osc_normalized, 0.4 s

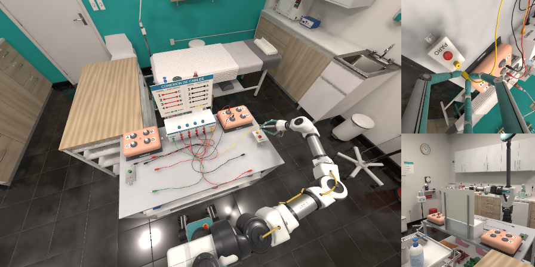R 603 -657 122, 58 24 -78, 72 30 63, 16, tips 0 -26 199, 8 4 200, -7 4 200. Base. Camera 142 -32 976, 53 -14 -84, -27 -96 -1

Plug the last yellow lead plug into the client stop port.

[0.010, -0.002, -0.029, 0.000, 0.000, 0.000, 0.98, 0.000, 0.000, 0.000, 0.000, 0.000, 0.000, 0.000, 0.000, 0.000, 0.000, 0.000, 0.000]
